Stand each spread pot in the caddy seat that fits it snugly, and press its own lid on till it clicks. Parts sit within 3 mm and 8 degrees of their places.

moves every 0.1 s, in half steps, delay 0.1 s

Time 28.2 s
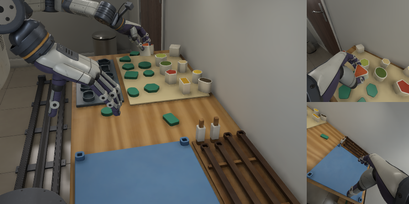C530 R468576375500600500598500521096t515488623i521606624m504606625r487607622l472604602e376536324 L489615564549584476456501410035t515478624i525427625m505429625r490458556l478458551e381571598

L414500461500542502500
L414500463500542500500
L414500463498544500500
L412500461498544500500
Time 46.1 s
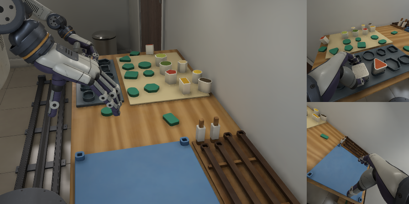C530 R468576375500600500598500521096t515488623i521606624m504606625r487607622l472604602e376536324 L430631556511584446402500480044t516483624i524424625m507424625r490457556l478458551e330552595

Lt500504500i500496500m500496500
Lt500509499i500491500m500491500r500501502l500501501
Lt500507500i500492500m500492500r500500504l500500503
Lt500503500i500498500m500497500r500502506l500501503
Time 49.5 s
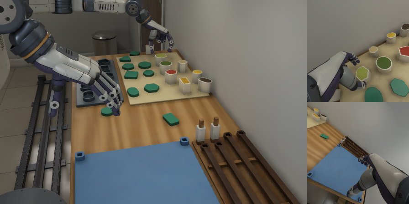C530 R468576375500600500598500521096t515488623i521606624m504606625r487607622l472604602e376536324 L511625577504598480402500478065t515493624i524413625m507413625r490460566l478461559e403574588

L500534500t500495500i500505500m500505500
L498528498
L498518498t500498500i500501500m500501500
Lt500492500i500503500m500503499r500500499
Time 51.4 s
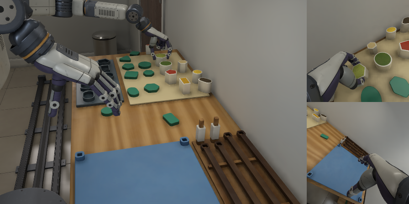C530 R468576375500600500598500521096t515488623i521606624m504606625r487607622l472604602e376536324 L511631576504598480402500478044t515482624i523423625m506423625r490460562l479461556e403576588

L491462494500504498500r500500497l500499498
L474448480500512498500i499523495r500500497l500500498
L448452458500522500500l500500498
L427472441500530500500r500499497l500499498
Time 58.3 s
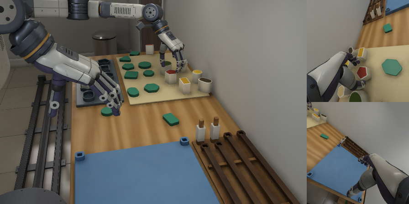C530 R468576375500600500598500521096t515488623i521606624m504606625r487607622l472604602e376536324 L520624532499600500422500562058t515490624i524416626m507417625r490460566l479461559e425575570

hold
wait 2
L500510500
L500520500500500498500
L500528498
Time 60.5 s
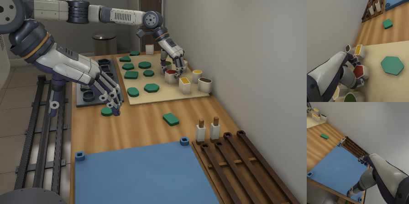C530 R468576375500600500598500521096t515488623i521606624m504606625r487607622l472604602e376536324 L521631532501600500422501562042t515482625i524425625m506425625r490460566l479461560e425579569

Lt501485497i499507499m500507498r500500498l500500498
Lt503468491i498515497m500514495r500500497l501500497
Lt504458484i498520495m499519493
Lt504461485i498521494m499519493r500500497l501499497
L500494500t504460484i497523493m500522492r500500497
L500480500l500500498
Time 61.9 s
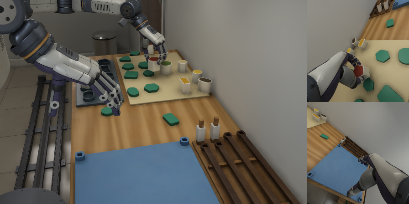C530 R468576375500600500598500521096t515488623i521606624m504606625r487607622l472604602e376536324 L498622546501600501408501540037t515479624i524426625m506427625r490459557l478459552e401571590

L399500562500466502500
L401498563500466500500
L398498564500466500500r500498499
L399498562500466502500
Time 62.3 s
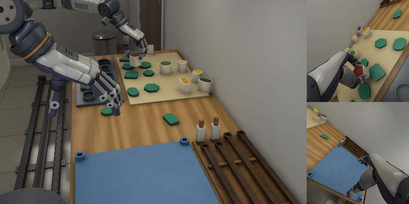C530 R468576375500600500598500521096t515488623i521606624m504606625r487607622l472604602e376536324 L478622558501600501401501517037t515479624i524426625m506427625r490458556l478458551e379569598

L399500562500466502500
L399500562500466502500
L403502561500468502500
L410502557500468502500
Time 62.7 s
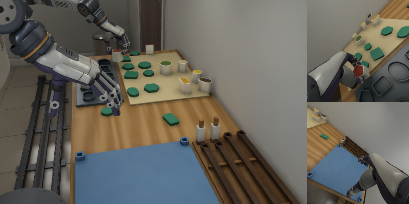C530 R468576375500600500598500521096t515488623i521606624m504606625r487607622l472604602e376536324 L460622569501600500400501496037t515479624i524426625m506427625r490457556l478458551e362565601

L424506547500472500500
L446510533500482500500
L465514521500490502500
L483514511
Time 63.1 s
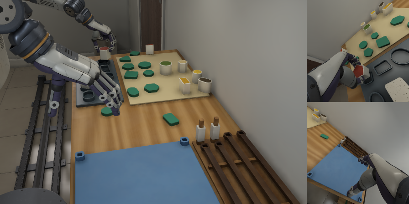C530 R468576375500600500598500521096t515488623i521606624m504606625r487607622l472604602e376536324 L446623578500600500402500479037t515479624i524426625m506427625r490457556l478458551e344559599

L495512505
hold
hold
hold
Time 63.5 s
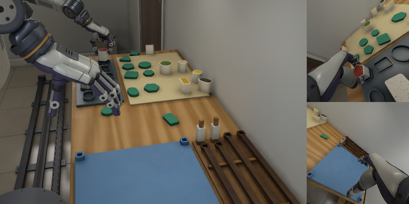C530 R468576375500600500598500521096t515488623i521606624m504606625r487607622l472604602e376536324 L445625579500600500402500479037t515479624i524426625m506427625r490457556l478458551e344559599

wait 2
L498502498498502498500
L498504498
L498510498
L500512498
L500516500
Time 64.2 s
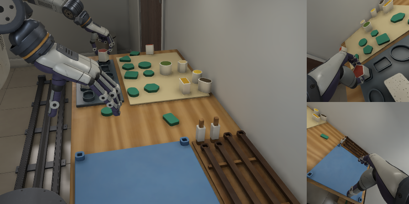C530 R468576375500600500598500521096t515488623i521606624m504606625r487607622l472604602e376536324 L445626578501600500402501480037t515479624i524426625m506427625r490457556l478458551e344559599

L500518500
L500518500
L500516500
hold
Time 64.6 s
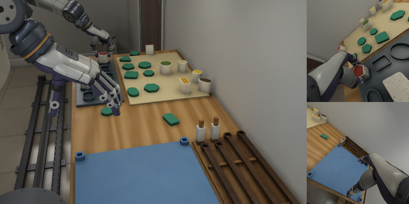C530 R468576375500600500598500521096t515488623i521606624m504606625r487607622l472604602e376536324 L445630578501600500402501480037t515479624i524426625m506427625r490457556l478458551e345559599

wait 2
L500504500t503468490i498517496m500516495
Lt501489498i499506499m500505499
Lt500501500i500499500m500499500
Lt500503500i500497500m500497500
Lt500504500i500495500m500495500
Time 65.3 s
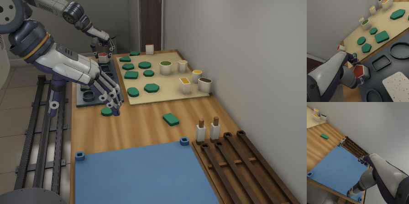C530 R468576375500600500598500521096t515488623i521606624m504606625r487607622l472604602e376536324 L445630578501600500402501480040t515480624i525426625m506426625r490457556l478458551e345559599

Lt500508500i499492500m500492500r500502504l501502503
Lt500506500i499495500r500501503l500501503
Lt500503500i499499500m500499500r500502507l501502505
L500496500t500499500i500502500r500501504l500501503
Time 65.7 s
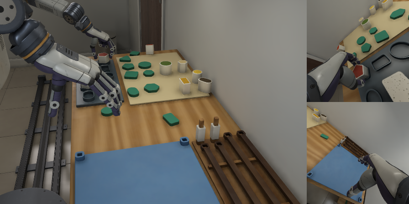C530 R468576375500600500598500521096t515488623i521606624m504606625r487607622l472604602e376536324 L445631578501600499402501480055t515488624i524418625m506418625r490458559l478459554e345559599

L500488500r500500504
L502474502r500500502l500500502
L514458509r500500502
L530450521498502500500t500501500i500499500m500499500r500500502
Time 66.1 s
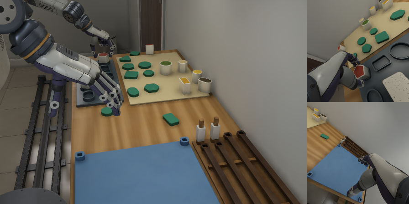C530 R468576375500600500598500521096t515488623i521606624m504606625r487607622l472604602e376536324 L445628578501600499402501480052t515486624i524420626m506420625r490459564l478460557e344559599

L555462540494508499500r500500502l500500502
L576480557488514497500r500501501
L590494566487518495500r500501501
L592498569487518495500l501501501
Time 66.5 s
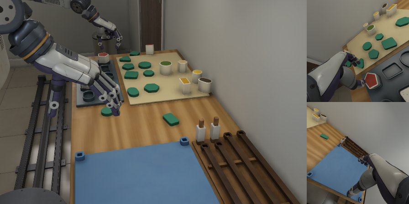C530 R468576375500600500598500521096t515488623i521606624m504606625r487607622l472604602e376536324 L455621585501600496401501484053t515487624i524419626m506419625r490459566l478460559e350561600

L592500569489516496500e583518503
L592500567489516496500e589516496
L594500569489516494500e598520490
L590508568489516496500e607534480
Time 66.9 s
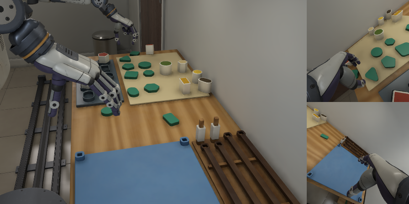C530 R468576375500600500598500521096t515488623i521606624m504606625r487607622l472604602e376536324 L475621600503599485400503498053t515487624i524419626m506419625r490460566l479461560e371566600

L584510565491514496500e613534471
L576512557493512496500e616526463
L563508548495510497500
L549506539495508497500
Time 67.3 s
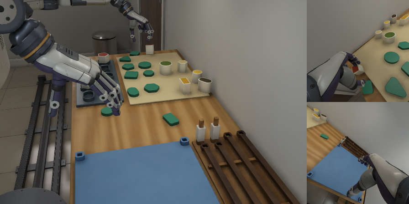C530 R468576375500600500598500521096t515488623i521606624m504606625r487607622l472604602e376536324 L490622611504597478400505506053t515487624i524419626m506419625r490460566l479461560e389571595

L533504527
L519506516498502498500
L508502510
L503502505
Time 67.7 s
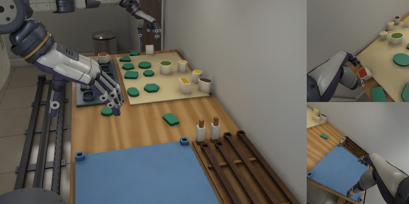C530 R468576375500600500598500521096t515488623i521606624m504606625r487607622l472604602e376536324 L498623616505597475401508510053t515487624i524419626m506419625r490460566l479461560e406572587

hold
hold
hold
L498512498
L499524494
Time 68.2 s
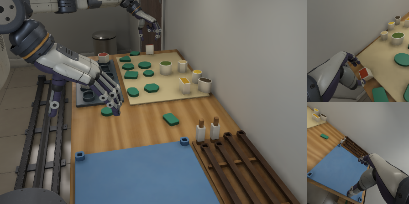C530 R468576375500600500598500521096t515488623i521606624m504606625r487607622l472604602e376536324 L498624617505597475401508510053t515487624i524419626m506419625r490460566l479461560e407573586

L500536492502500500500
L502540490t500495500i500505500m500505500
L502534492
L501522494t500499500i500501500m501500500
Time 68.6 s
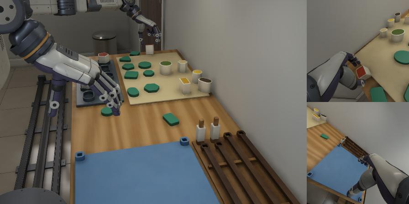C530 R468576375500600500598500521096t515488623i521606624m504606625r487607622l472604602e376536324 L498631615505597476401507511049t515485624i524422626m506421625r490460566l479461560e407576586

Lt501492499i499504499m500503499r500500499l500499499
L500502498t500501500i500501500m501500500r500499500
Lt500494499i500504499m500504499r500500499
Lt500502500i500499500m500501500r500500501l500500501
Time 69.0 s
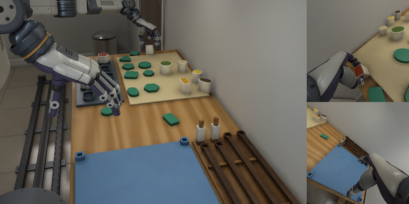C530 R468576375500600500598500521096t515488623i521606624m504606625r487607622l472604602e376536324 L498632615505597476401508510041t515480624i523425625m506424625r490460566l479461559e407577586

hold
Lm500499501
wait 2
Lt500496500i500504500m500505500
hold
Lt500496500i500504500m500505500
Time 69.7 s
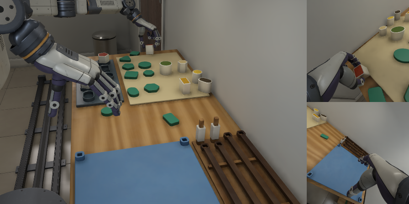C530 R468576375500600500598500521096t515488623i521606624m504606625r487607622l472604602e376536324 L498632614505597476401508511042t515481624i523425625m506425625r490460567l479461560e406577586

Lt500496500i500504500m500505500
Lt500501500i500501500m500500499
Lt501486497i499506499m500507497r500500498l500500498
Lt502470491i499513497m499514495r500500497
Lt504459484i498519495m499520493l501500497
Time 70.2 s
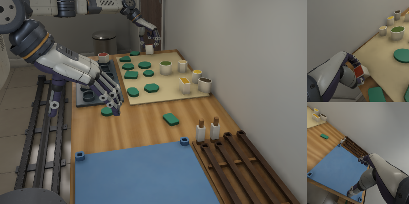C530 R468576375500600500598500521096t515488623i521606624m504606625r487607622l472604602e376536324 L498632614505597476401508510035t515479624i523429625m506429625r490460566l478461560e406577586

L500494500t504461484i498519494r500500497
L500482502t504460484i498521494m499521492r500500497l501499497
L495466493500498500500r500500497
L488456471r500500497l500500498
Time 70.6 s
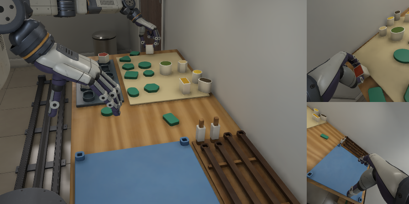C530 R468576375500600500598500521096t515488623i521606624m504606625r487607622l472604602e376536324 L498630615505597476401507510032t515476624i523430625m506430625r490460562l479460556e405576587

L478454448502498500500t504460483i498520494r500500497l500500498
L473466427505494503500e413470543
L468478411507490504500r500499497l500499498
L465490394505490503500
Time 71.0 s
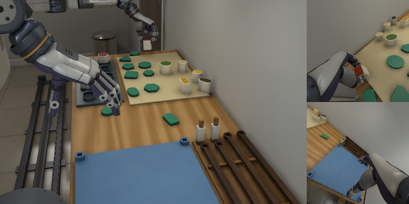C530 R468576375500600500598500521096t515488623i521606624m504606625r487607622l472604602e376536324 L494623604504598479400506507032t515477624i524430625m506430625r490460559l479460553e388570596

L463494388506492501500
L463496386506492501500r499499499l500499499
L463498386506492501500
L463500386503490503500
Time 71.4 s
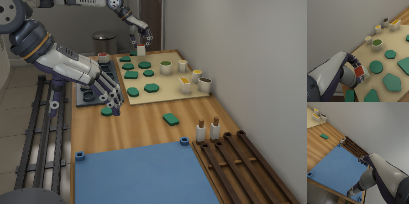C530 R468576375500600500598500521096t515488623i521606624m504606625r487607622l472604602e376536324 L487622582504599484400505501032t515477624i524430625m505430625r490459557l478458552e379567599

L463500386503490503500r500498499l500500499
L463498388505490503500
L463498386505492503500e515498497
L465500388505492503500e530502492
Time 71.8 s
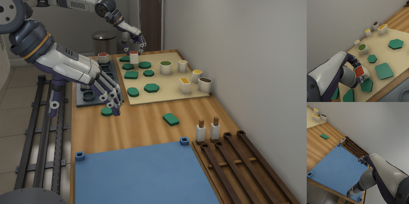C530 R468576375500600500598500521096t515488623i521606624m504606625r487607622l472604602e376536324 L479622560504599488400503494032t515477624i524430625m505430625r490457556l478458551e379567599

L465500388505492503500e541506488
L465500386505490503500e555512483
L463498386507490504500e566512479
L463500386507490504500e580516468
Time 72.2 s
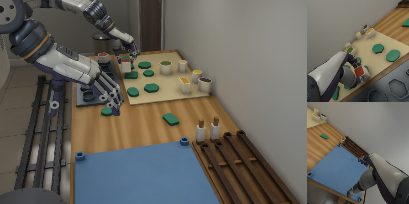C530 R468576375500600500598500521096t515488623i521606624m504606625r487607622l472604602e376536324 L473622540503600492401502489032t515477624i524430625m505430625r490457556l478458551e385568597

L463500388507492504500e588516460
L464504390507490504500
L466504392507490504500
L470508410505492503500
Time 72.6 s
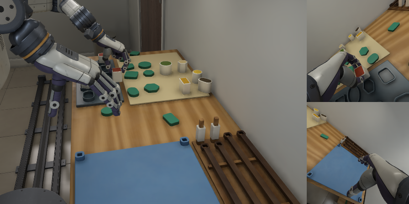C530 R468576375500600500598500521096t515488623i521606624m504606625r487607622l472604602e376536324 L465622515501600498402501482032t515477624i524430625m505430625r490457556l478458551e407573586

L478510432
L486512462
L494512482
L497510495
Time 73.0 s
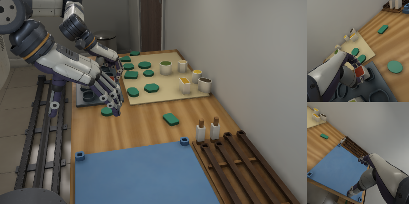C530 R468576375500600500598500521096t515488623i521606624m504606625r487607622l472604602e376536324 L461624503500600500402500479032t515477624i524430625m505430625r490457556l478458551e415577579

hold
hold
hold
hold
L502500502496500499500
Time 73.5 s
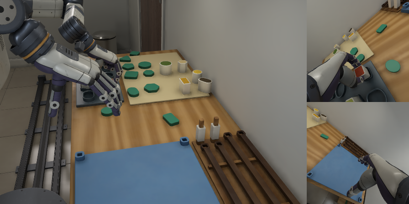C530 R468576375500600500598500521096t515488623i521606624m504606625r487607622l472604602e376536324 L461625503500600500402500479032t515477624i524430625m505430625r490457556l478458551e415577579

L503502503492500498500
L503502503491502496500
L502504502491502496500e483498515
L500506502
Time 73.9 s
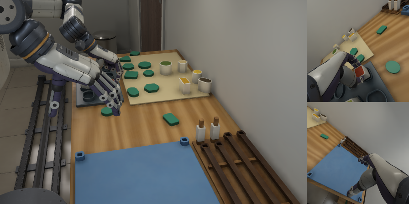C530 R468576375500600500598500521096t515488623i521606624m504606625r487607622l472604602e376536324 L462625503502600495402501480032t515477624i524430625m505430625r490457556l478458551e412577581

L500510502
L502516500
L502522502
L502520502498500500500
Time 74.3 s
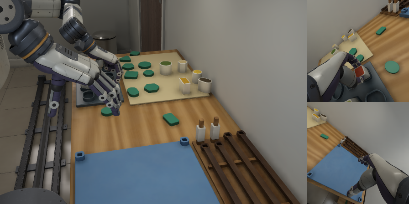C530 R468576375500600500598500521096t515488623i521606624m504606625r487607622l472604602e376536324 L462628503502600493402501480032t515477624i524430625m505430625r490457556l478458551e411578582

L502516502i497520493m500519492
hold
L503512503
hold
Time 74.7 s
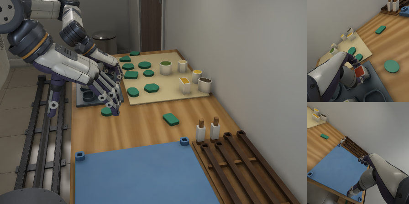C530 R468576375500600500598500521096t515488623i521606624m504606625r487607622l472604602e376536324 L462629503503600492402501480032t515477624i523431625m506431625r490457556l478458551e411579582

Lt503459483m500518494
hold
L502506502
L502498502
L502486502
L502474502
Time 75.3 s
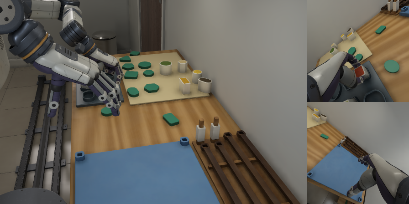C530 R468576375500600500598500521096t515488623i521606624m504606625r487607622l472604602e376536324 L462629503502600493402501480032t515477624i523431625m506431625r490457556l478458551e411579582

L502470500
L502476500
L500488500
hold
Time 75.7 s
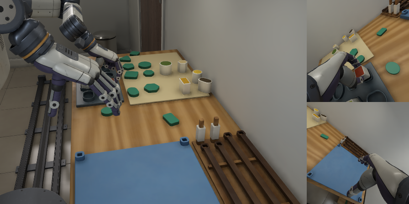C530 R468576375500600500598500521096t515488623i521606624m504606625r487607622l472604602e376536324 L462624503502600493402501480032t514477624i523431625m506430626r490457556l478458551e411577582

L500498500
hold
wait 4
L498502498504498501500
L499506496508496500500
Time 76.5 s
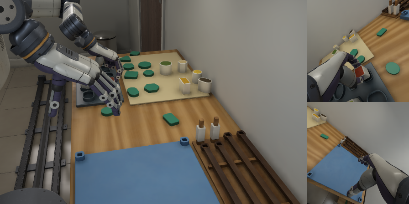C530 R468576375500600500598500521096t515488623i521606624m504606625r487607622l472604602e376536324 L462624504502600493402501480032t514477624i523431625m506430626r490457556l478458551e411577582

L499512496506496499500
L500520500
L500522502t505459482m499519492
L500522502e498504500
